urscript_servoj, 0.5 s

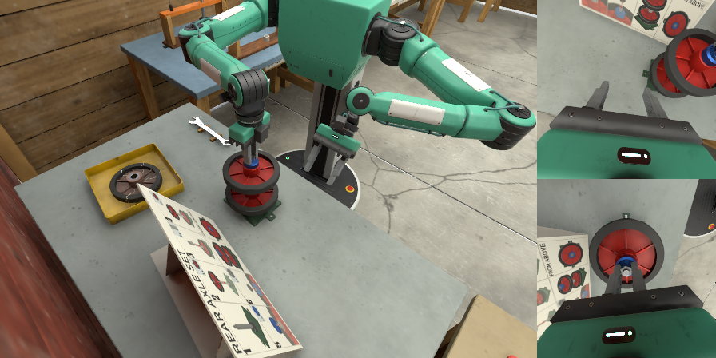R joints 90 0 -81 66 -94 98 155, 641 100 197, 0 0 -100, -100 -2 0, 18. L joints 72 65 -73 131 -128 76 61, 559 269 169, 61 -6 -79, -10 -100 0, 64. Torso joints 592. Base. Camera 1113 488 764, -56 -39 -73, -59 81 2
servoj([1.5716, -0.0047, -1.4120, 1.1564, -1.6413, 1.7132, 2.7100]) # right
rq_move(213) # right
servoj([1.2560, 1.1331, -1.2658, 2.2821, -2.2374, 1.3261, 1.0708]) # left
rq_move(108) # left
set_torso([0.592])
set_base([0.000, 0.000, 0.0000])

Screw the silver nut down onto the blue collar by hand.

servoj([1.5718, -0.0080, -1.4125, 1.1501, -1.6408, 1.7141, 2.7101]) # right
rq_move(179) # right
set_base([0.000, 0.000, -0.0001])
